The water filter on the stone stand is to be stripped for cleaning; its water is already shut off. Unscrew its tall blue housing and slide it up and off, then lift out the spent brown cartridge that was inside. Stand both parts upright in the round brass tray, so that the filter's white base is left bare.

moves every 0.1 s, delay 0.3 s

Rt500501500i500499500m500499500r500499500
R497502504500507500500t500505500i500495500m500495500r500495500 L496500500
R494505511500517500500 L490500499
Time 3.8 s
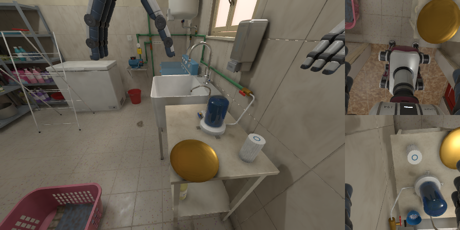C535 R599510321500600500400500492126t500425645i523574647m500574647r477574647e540467271 L481503324500600500600500508126t500576645i523426647m500426647r477426647e426472272

R488510521500530500500t500504500i500496500m500496500r500496500e496508512 L480500498
R484514530500543500500t500503500i500497500m500497500r500497500e498509513 L470500498
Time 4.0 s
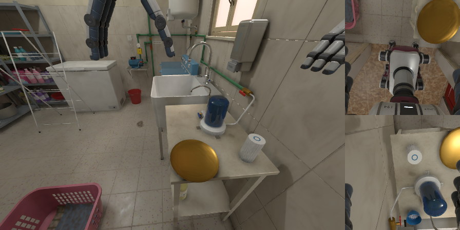C535 R599510321500600500400500493126t500425645i523573647m500573647r477573647e540467271 L481503324500600500600500508126t500576645i523426647m500426647r477426647e426472272

R481516534500551500500t500503501i500499500m500499500r500499500e498511516 L464500497
R480517536500555500500t500514504i500493502m500493502r500493502e499512517 L463500497
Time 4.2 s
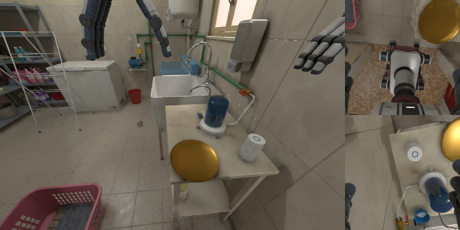C535 R598511323500600500400500504123t500429645i523569647m500569647r477569647e538468273 L479503323500600500600500508126t500576645i523426647m500426647r477426647e424472272

R480517536501555500500t500503501i500499500m500499500r500499500e498514518 L469500497
R480517536501555500500t500513502i500493501m500493501r500493501e500514518 L478500498
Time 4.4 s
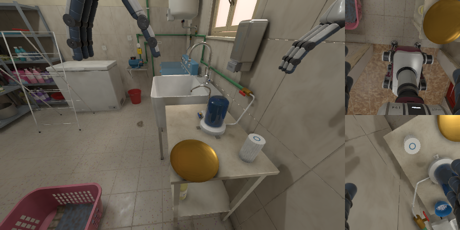C535 R594515331500600500410500543118t500431646i523567647m500567647r477567647e538470276 L471503323500600500600500508126t500576645i523426647m500426647r477426647e419473270

R480517537501555500500t500495498i500503499m500503499r500503499 L488500499
R481517537501555500500t500504500i500498500m500498500r500498500
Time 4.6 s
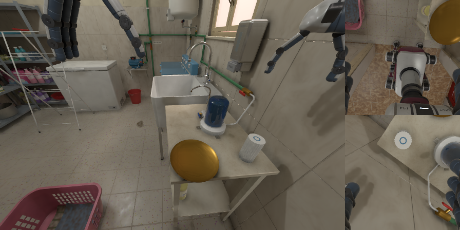C535 R590518339500600499435501576110t500436647i523564648m500564648r477564648e538473280 L463504322501600500600499508126t500576645i523426647m500426647r477426647e413473268

R480518536501555500500t500492497i500504499m500504499r500504499 L499500500
R480519536501555500500
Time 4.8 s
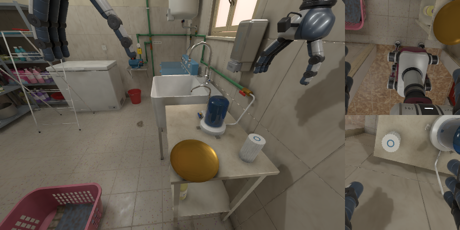C535 R585522347500600499471501596104t500440648i523562648m500562648r477562648e538476284 L459503322501600500600499508126t500576645i523426647m500426647r477426647e409474267

R481519535501555500500i500503499m500503499r500503499
R481521534501555500500t500497499
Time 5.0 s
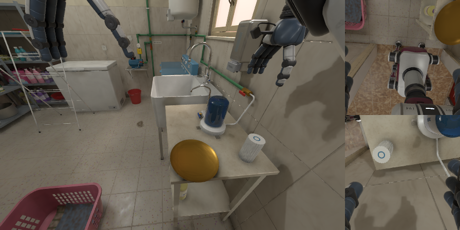C535 R582525353500600499501501600108t500438647i523564648m500563648r477563648e537481289 L458504322500600500600500508126t500576645i523426647m500426647r477426647e409474267

R482523534502555500500
R483526533502555500500
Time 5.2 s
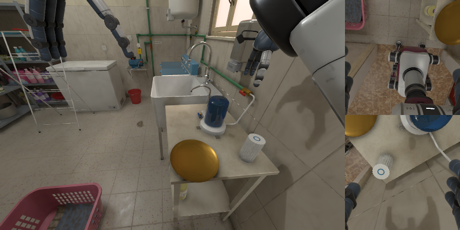C535 R577530363501600499550501587113t500434646i523565647m500565647r477565647e538487294 L458504322500600500600500508126t500576645i523426647m500426647r477426647e409474267

R484528530502554501500
R486529526502552501500
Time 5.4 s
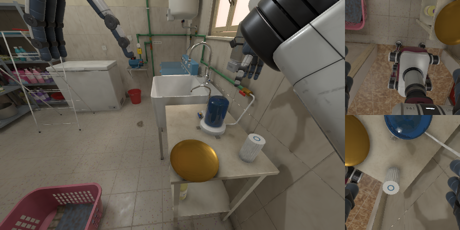C535 R573534370501600499580500559115t500433645i523566647m500566647r477566647e539492299 L458503322500600500600500508126t500576645i523426647m500426647r477426647e409474267

R488531523502550501500
R490533519502549501500
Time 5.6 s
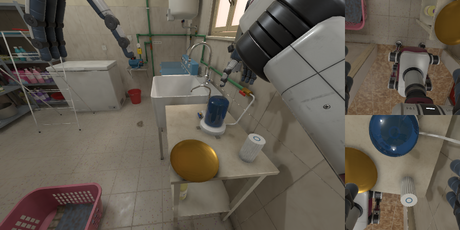C535 R569540377501600499597499523116t500432645i523566647m500566647r477566647e541498303 L458504322500600500600500508126t500576645i523426647m500426647r477426647e409474267

R492530514501543501500
R495523509501533500500
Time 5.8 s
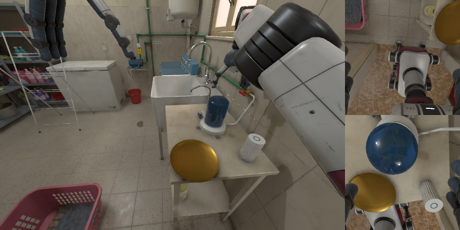C535 R567545381500600500600500494116t500432645i523566647m500566647r477566647e544503306 L458503322500600500600500508126t500576645i523426647m500426647r477426647e409474267

R497514505501520500500
R499506502
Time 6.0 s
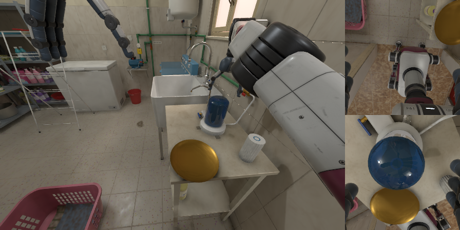C535 R564554386500600501587500451116t500432645i523566647m500566647r477566647e545508309 L458504322500600500600500508126t500576645i523426647m500426647r477426647e409474267

hold
hold
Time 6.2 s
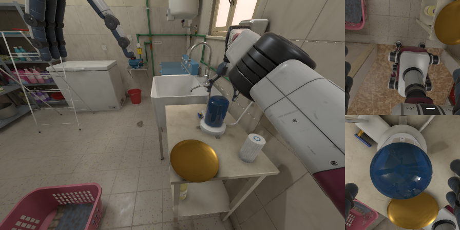C535 R564557387500600501577500436116t500432645i523566647m500566647r477566647e545511310 L458503322500600500600500508126t500576645i523426647m500426647r477426647e409474267

R500501500
R499508500e494506501
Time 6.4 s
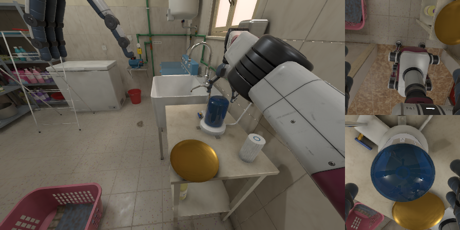C535 R563559388500600502573501431116t500432645i523566647m500566647r477566647e545512310 L458503322500600500600500508126t500576645i523426647m500426647r477426647e409474267

R500516499499500500500t500503500i500497500m500497500r500497500
R500524499t500508502i500497501m500497501r500497501
